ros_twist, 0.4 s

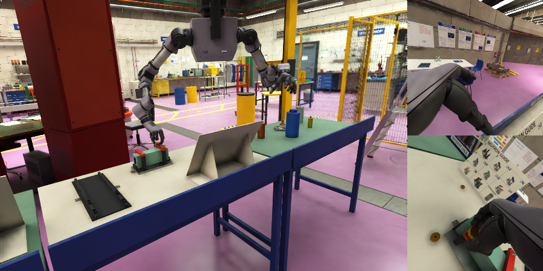R 236 -405 126, 0 -2 -100, 59 81 -2, 33, tips 15 23 124, 23 71 125, 5 72 125, -11 40 66, -27 38 59. L 459 261 427, 40 -63 -66, -92 -32 -24, 96, tips 15 12 123, 26 -105 124, 5 -106 125, -16 -106 122, -40 -102 103. Base. Camera 1669 -280 569, -95 11 -28, 12 99 -4

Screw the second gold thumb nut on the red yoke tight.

right_twist: {linear: {x: 0.000, y: -0.002, z: 0.001}, angular: {x: 0.02, y: 0.00, z: 2.07}}
right_gripper: {position: 0.033}
right_thumb: {thumb_x: 0.000, thumb_y: 0.000, thumb_z: 0.000}
right_index: {index_x: 0.000, index_y: 0.000, index_z: 0.000}
right_middle: {middle_x: 0.000, middle_y: 0.000, middle_z: 0.000}
right_ring: {ring_x: 0.000, ring_y: 0.000, ring_z: 0.000}
right_little: {little_x: 0.000, little_y: 0.000, little_z: 0.000}
left_twist: {linear: {x: 0.000, y: 0.000, z: 0.000}, angular: {x: 0.00, y: 0.00, z: 0.00}}
left_gripper: {position: 0.096}
left_thumb: {thumb_x: 0.000, thumb_y: 0.000, thumb_z: 0.000}
left_index: {index_x: 0.000, index_y: 0.000, index_z: 0.000}
left_middle: {middle_x: 0.000, middle_y: 0.000, middle_z: 0.000}
left_ring: {ring_x: 0.000, ring_y: 0.000, ring_z: 0.000}
left_little: {little_x: 0.000, little_y: 0.000, little_z: 0.000}
cmd_vel: {linear: {x: 0.000, y: 0.000}, angular: {z: 0.000}}
